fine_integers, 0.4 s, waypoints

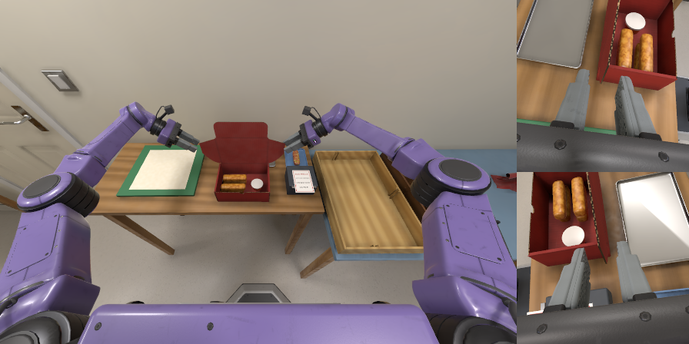R 640 -118 185, 0 77 -64, 100 0 0, 31. L 642 258 187, 0 -77 -64, -100 0 0, 30. Base. Head 0 52. Camera 126 0 666, 62 0 -78, 0 -100 0
63956,-11821,18523,-17033,-16966,-7948,3124,64192,25846,18749,17019,-17003,7914,3005,0,0,0,2,9011

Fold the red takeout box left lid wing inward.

63846,-8657,15594,-17068,-16913,-7931,24,64103,22204,15999,17058,-17026,7937,3005,-24,0,4,4,9009
